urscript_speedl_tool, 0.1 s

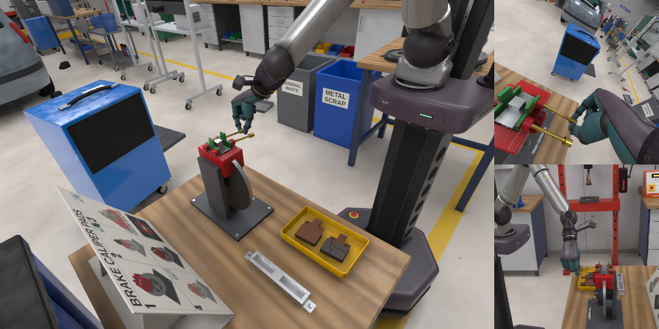R -54 411 713, -12 99 -11, -65 0 76, 1, tips 15 35 124, 16 57 125, 6 44 69, -10 40 61, -21 40 55. Base. Camera 1450, -6 61 79, 100 10 0

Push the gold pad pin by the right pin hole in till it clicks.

speedl(in_tool([0.003, -0.009, -0.028, -0.04, -0.41, 0.10]), a=5)
rq_move(255)
set_thumb([0.000, 0.000, 0.000])
set_index([0.000, 0.000, 0.000])
set_middle([0.000, 0.000, 0.000])
set_ring([0.000, 0.000, 0.000])
set_little([0.000, 0.000, 0.000])
set_base([0.000, 0.000, 0.00])
